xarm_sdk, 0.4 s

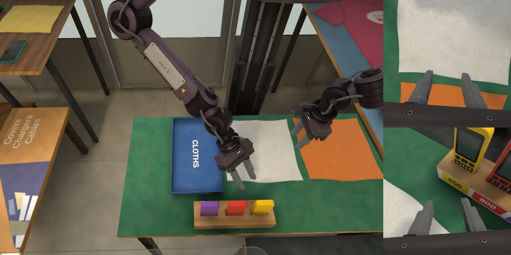R 389 -51 835, 52 47 -72, 70 -71 4, 42. L 248 116 868, 4 -17 -98, -99 -10 -2, 43. Base. Camera 693 -198 1539, -57 -4 -82, -7 100 0
right.set_servo_cartesian([389.2, -51.2, 834.8, 176.5, -44.2, 47.3])
right.set_gripper_position(325)
left.set_servo_cartesian([247.7, 116.0, 867.7, -178.6, -10.2, -84.7])
left.set_gripper_position(329)
base.move(0.0, 0.0, 0.0)

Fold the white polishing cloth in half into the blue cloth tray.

right.set_servo_cartesian([323.4, -69.3, 836.3, 178.3, -26.0, 70.5])
left.set_servo_cartesian([240.2, 114.1, 851.2, -179.8, -6.9, -86.2])
